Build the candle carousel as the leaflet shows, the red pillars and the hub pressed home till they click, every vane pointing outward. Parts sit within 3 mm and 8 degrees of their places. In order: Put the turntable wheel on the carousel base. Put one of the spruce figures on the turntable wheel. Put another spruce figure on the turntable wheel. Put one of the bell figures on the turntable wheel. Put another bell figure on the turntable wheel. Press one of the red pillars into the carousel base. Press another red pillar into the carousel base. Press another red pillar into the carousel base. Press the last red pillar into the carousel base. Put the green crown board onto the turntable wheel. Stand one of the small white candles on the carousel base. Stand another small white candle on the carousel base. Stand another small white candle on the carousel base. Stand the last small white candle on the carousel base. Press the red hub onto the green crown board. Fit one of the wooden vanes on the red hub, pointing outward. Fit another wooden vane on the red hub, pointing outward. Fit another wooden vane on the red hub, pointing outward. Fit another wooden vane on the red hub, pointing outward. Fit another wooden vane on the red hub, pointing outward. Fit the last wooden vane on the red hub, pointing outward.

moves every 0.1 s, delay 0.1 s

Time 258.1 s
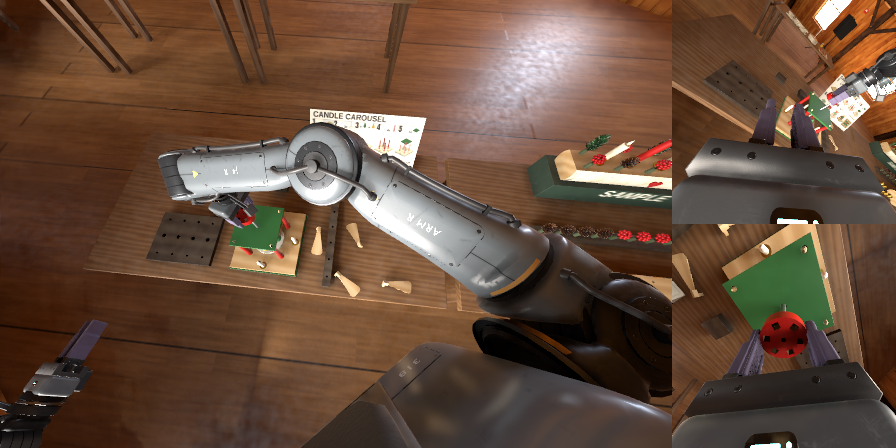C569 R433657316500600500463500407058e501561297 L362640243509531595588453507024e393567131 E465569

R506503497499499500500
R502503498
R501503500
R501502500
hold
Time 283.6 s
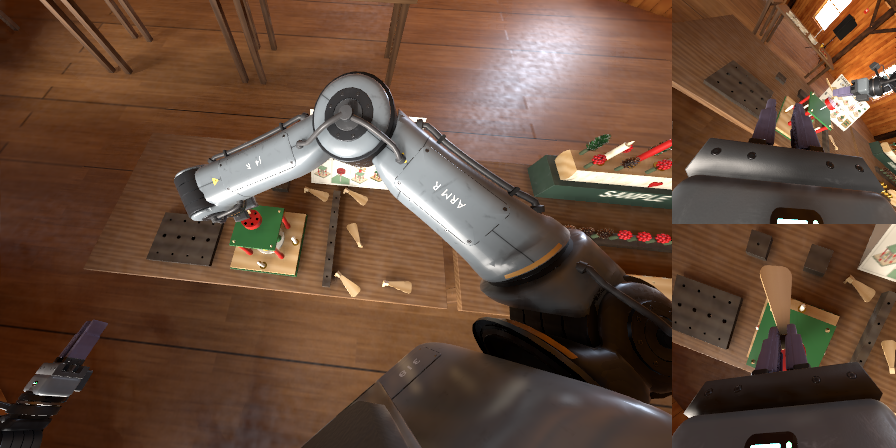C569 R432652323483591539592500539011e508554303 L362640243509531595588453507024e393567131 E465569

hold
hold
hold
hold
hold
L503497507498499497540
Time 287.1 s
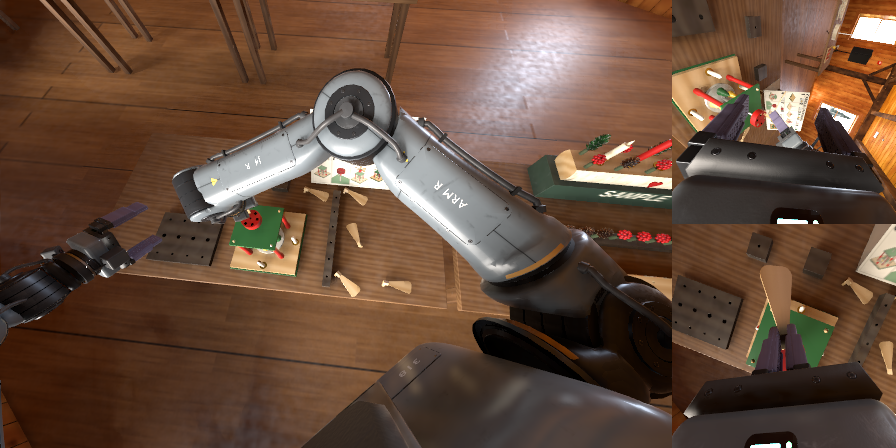C569 R432651323482589542592499540011e508553303 L388625299532550581518413546093e390601173 E465569

hold
R500501499
R500502499
R500502499e501508503
R500502500e502509504
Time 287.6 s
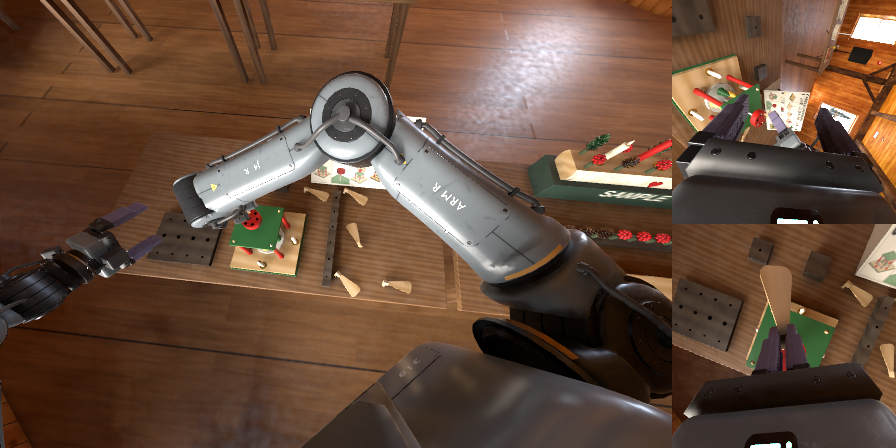C569 R432652323482588543592499540011e508555303 L388625299532550581518413546093e390600173 E465569

R501503501
R500504500
hold
hold
hold
R501500500
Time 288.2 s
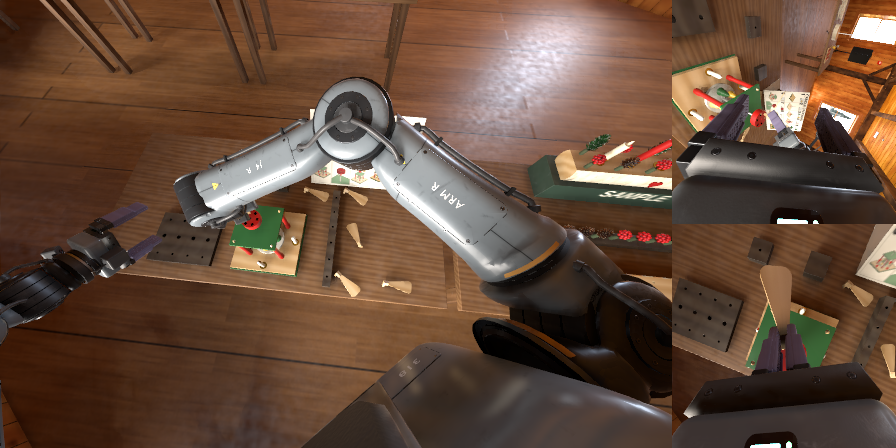C569 R432652323482588543592499540011e508556304 L388625299532550581518413546093e390601173 E465569

R501498500
hold
R500499501
hold
R501502500
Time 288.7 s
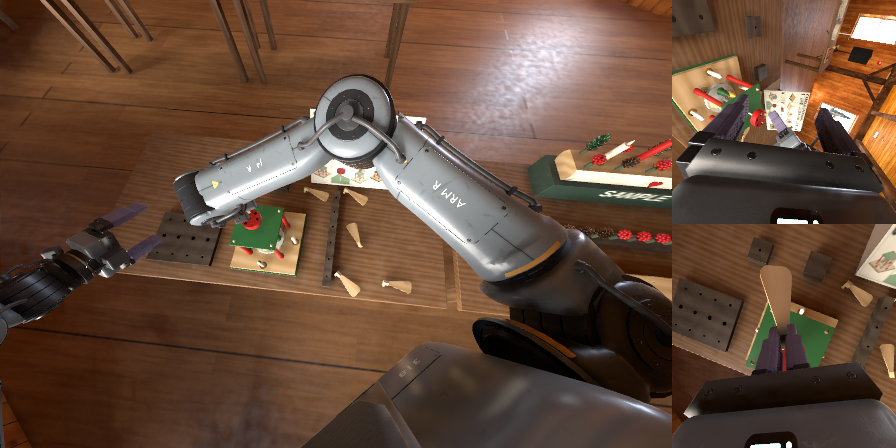C569 R432652323482588543592499540011e508555304 L388625299532550581518413546093e390600173 E465569

R500503500
R500504500
hold
hold
hold
R501500499
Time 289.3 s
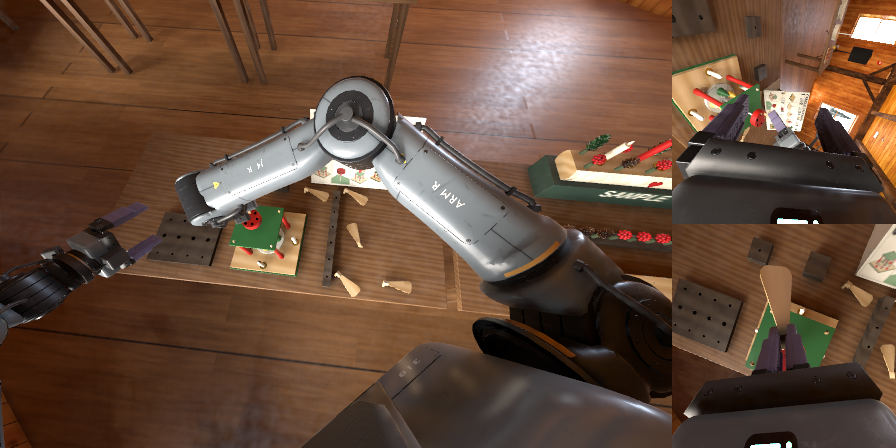C569 R432652324482588543592499540011e508556304 L388625299532550581518413546093e390601173 E465569

R500498499
hold
R498499499
R498500499
R499502499
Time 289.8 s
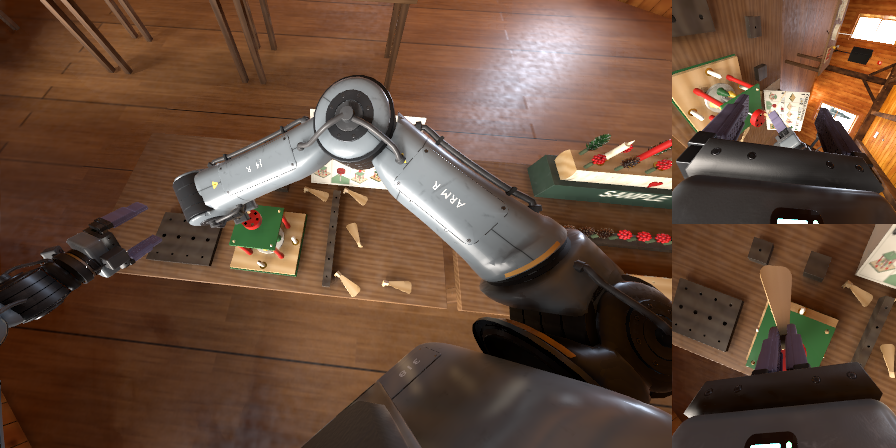C569 R432652323482588543592499540011e508556304 L388625299532550581518413546093e390600173 E465569

R500503500
R500503501
hold
R501503500
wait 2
R501500500
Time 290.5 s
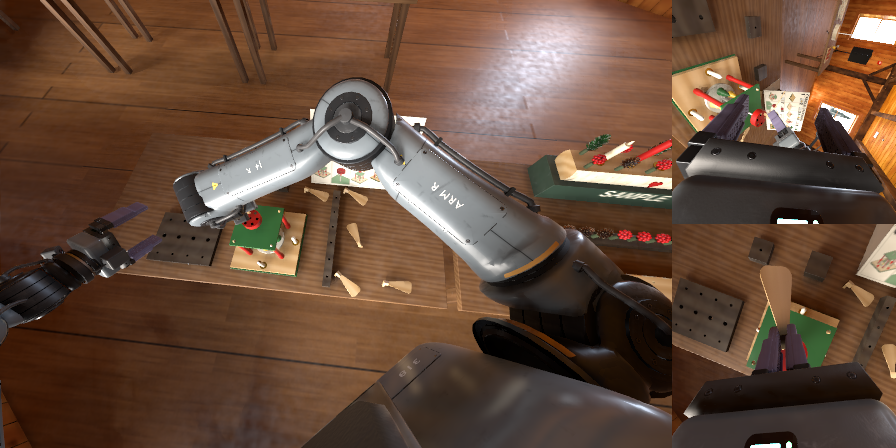C569 R431652323482588543592499540011e508556304 L388625299532550581518413546093e390601173 E465569

R501498500
R501498500
R502499500
R502501500
R501502500
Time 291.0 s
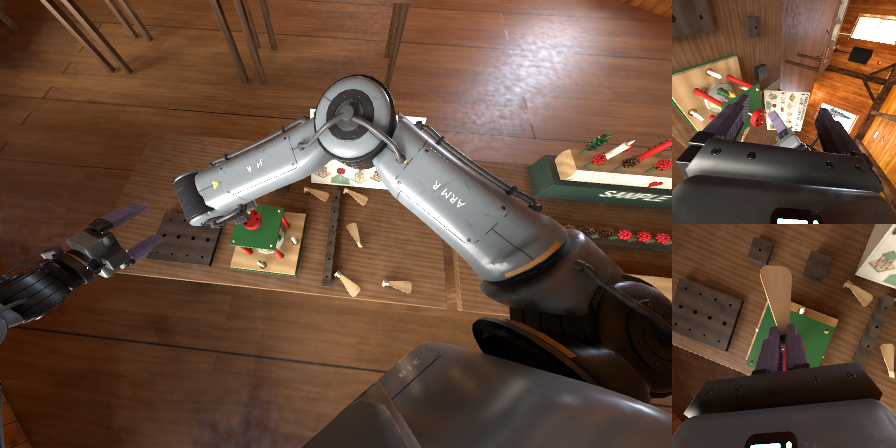C569 R432652323482588543592499540011e508556304 L388625299532550581518413546093e390600173 E465569

R500503500
R500503500
hold
hold
R500499499
R500496499
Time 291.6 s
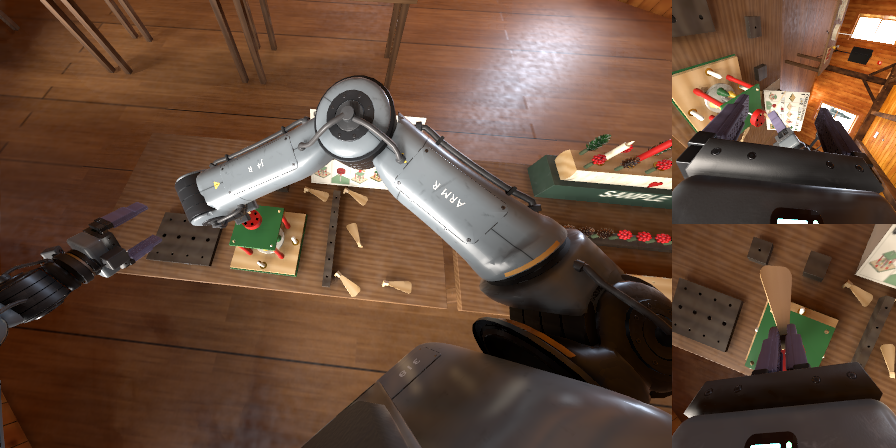C569 R432652323482588543592499540011e508556304 L388625299532550581518413546093e390601173 E465569

R500496500
hold
hold
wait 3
R500500500499501500500
R501501501
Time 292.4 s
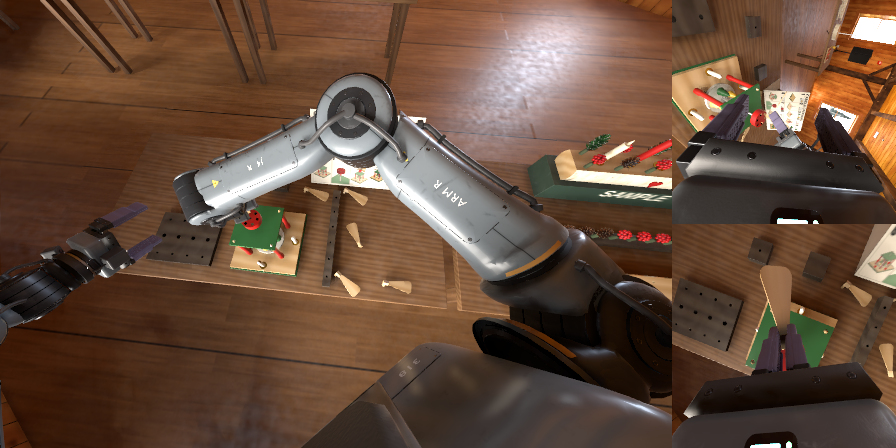C569 R432651323482589543592499540011e509555304 L388625299532550581518413546093e390600173 E465569

hold
hold
R500501500
R500502500
R500503500
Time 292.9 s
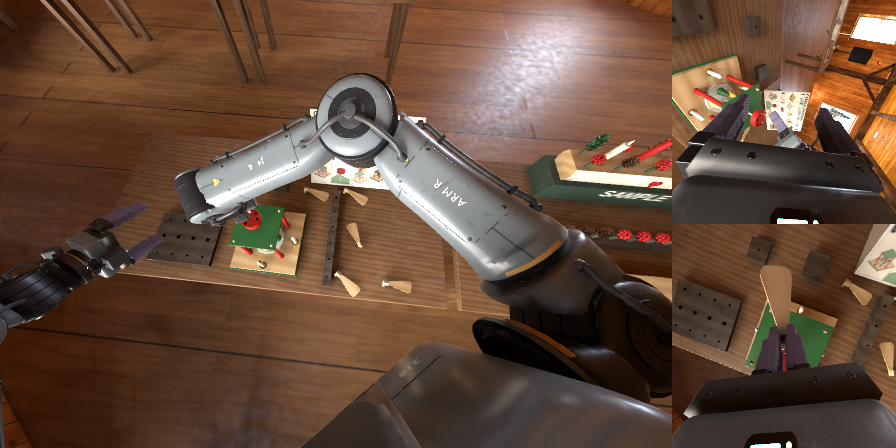C569 R433652323483589543592499539011e509556304 L388625299532550581518413546093e390600173 E465569

R500503500
R500503500
R500503500
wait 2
R500500499
R500498499
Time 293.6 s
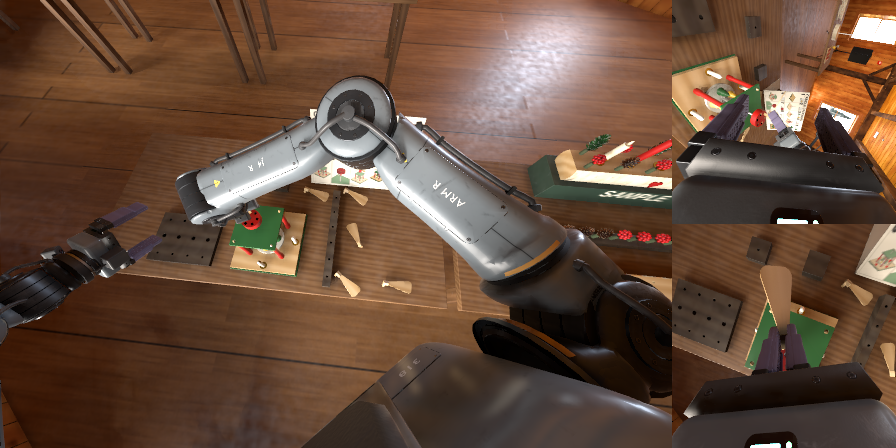C569 R433652323483589543592499539011e509556304 L388625299532550581518413546093e390601173 E465569

R499497500
R497498500
R498501499
R499503499
R500503500
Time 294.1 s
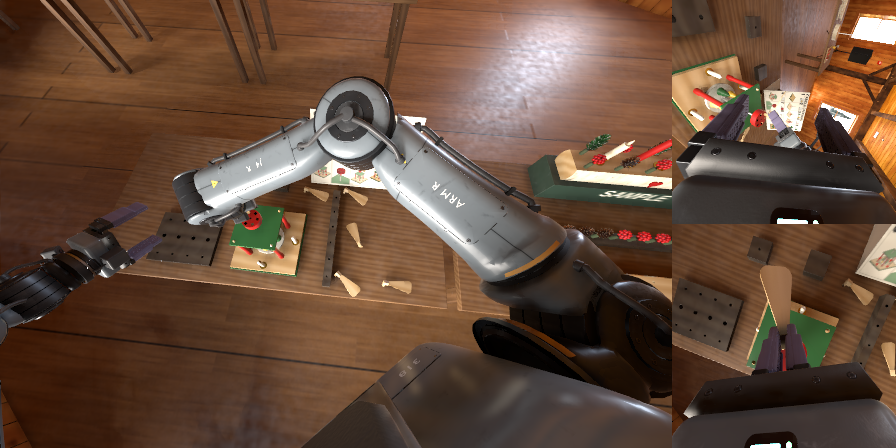C569 R432652323483589543592499539011e508556304 L388625299532550581518413546093e390600173 E465569

R500503501
hold
hold
hold
R500503500500498500500
R499507499500497500500
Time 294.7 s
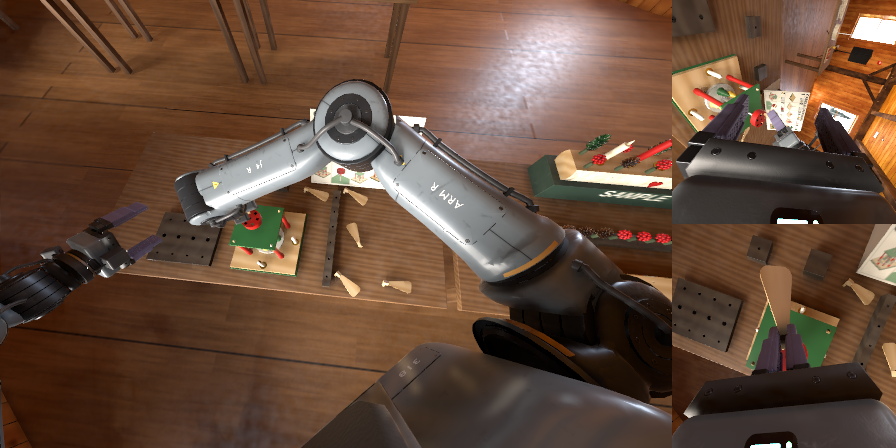C569 R432653323482589542592499540011e508557304 L388625299532550581518413546093e390600173 E465569

R499507499
R500505500
hold
hold
hold
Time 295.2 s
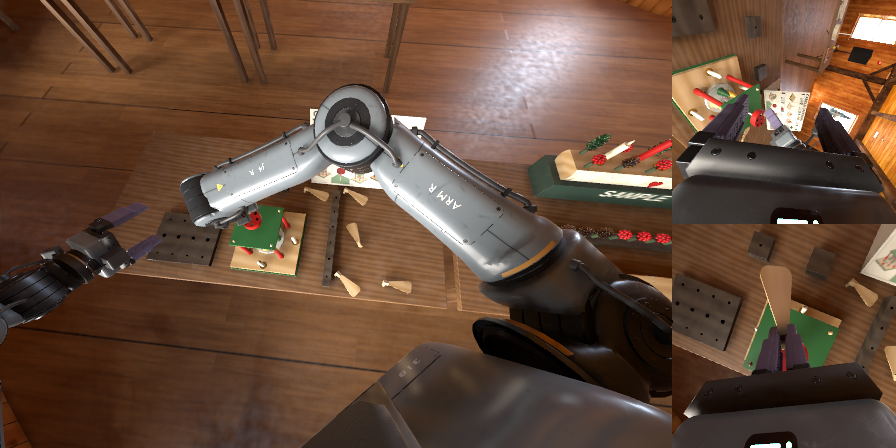C569 R431656323481589542591499542011e508558304 L388625299532550581518413546093e390600173 E465569

R500500500500499500510
R500500500500499500508
hold
hold
hold
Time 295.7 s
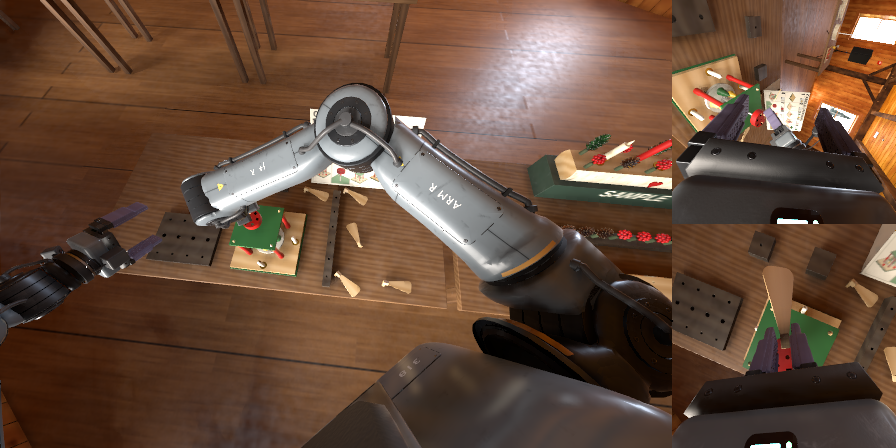C569 R431656323481589542591499542019e508558304 L388625299532550581518413546093e390601173 E465569

hold
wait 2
R500489500 L492502493501498500500
R502480499 L483505486502497499500
R509482496500498501500 L474509478503495499500
R518491494501496502500 L467511473505494498500
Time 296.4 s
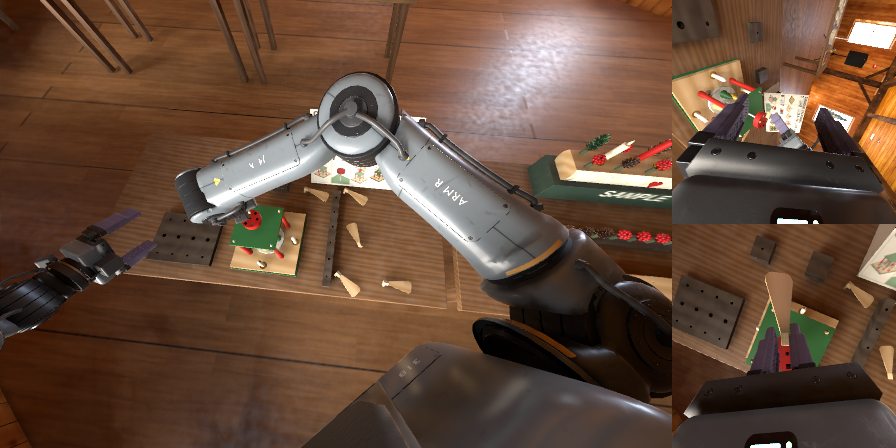C569 R433649322480589542590500544019e511554306 L381627294528547583516412545093e390600167 E465569

R530505490501494504500e528489521 L464513469505493498500
R538516486500492505500 L462514467505493499500
R543521485499491505500 L462514467506493499500
R545522484499490505500 L462514468506492499500
R545522484500490506500 L462513468505492499500
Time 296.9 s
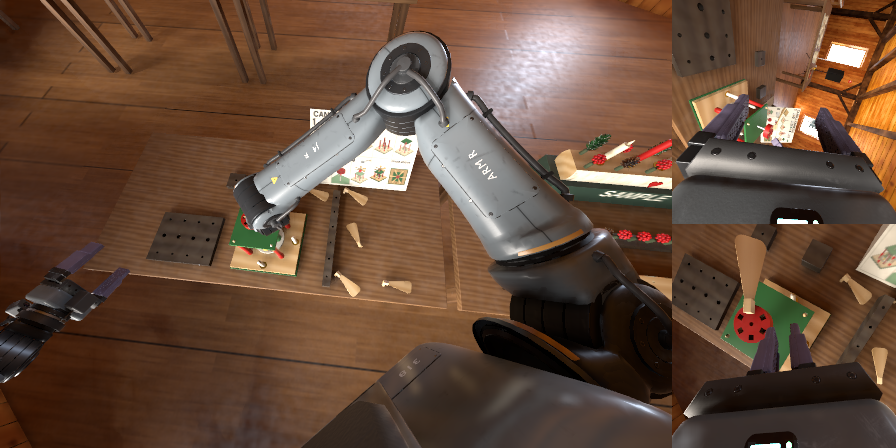C569 R454657315466586538582508557019e529552319 L360635276518538591507407537093e393599151 E465569

R545523484499490506500e548518523 L463512469505493499500
R545523483499490506500e558530523 L469511474504494499500
R545522483499490506500e569538519 L477509481503495500500
R545522483498490506500e580543511 L485505488502497500500
R545522483498490506500e585543501 L492504493
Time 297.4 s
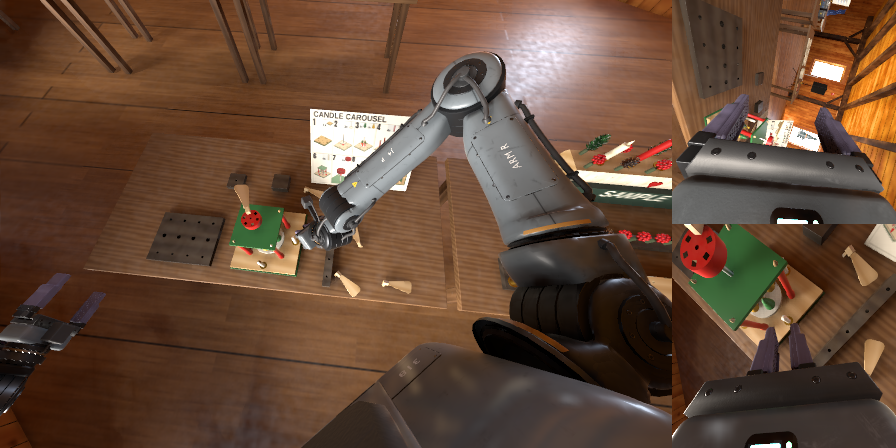C569 R479669305450582529568517571019e564569329 L345640263509531595503405531093e394599146 E465569

R545522484498491506500e585540490
R545522484498491506500e582537479 L499501500
R546522484498490506500e577529472
R546521484498489507500e569520467 L500500500
R545521483498490507500e558512467
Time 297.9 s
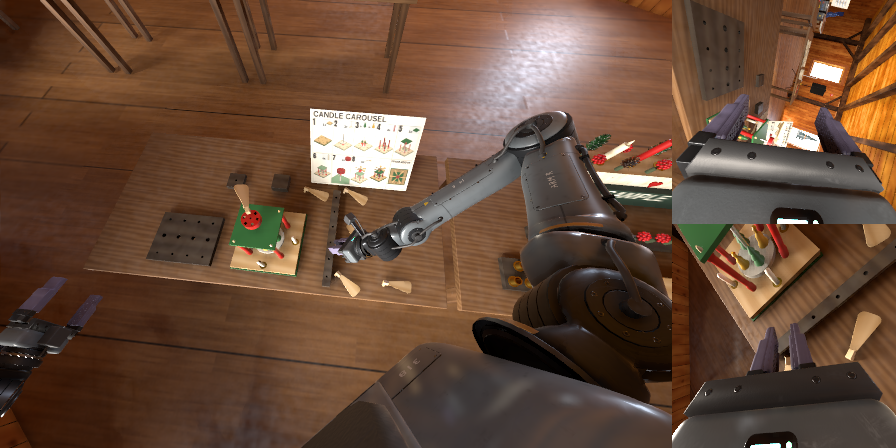C569 R504681296438577515552527581019e606586317 L344640263509531595503405531093e394599146 E465569

R545522483498490506500e545504471
R545522483498490506500e534498477
R546522483497490506500e528496479
R547522483496490505500
R547522482496490505500
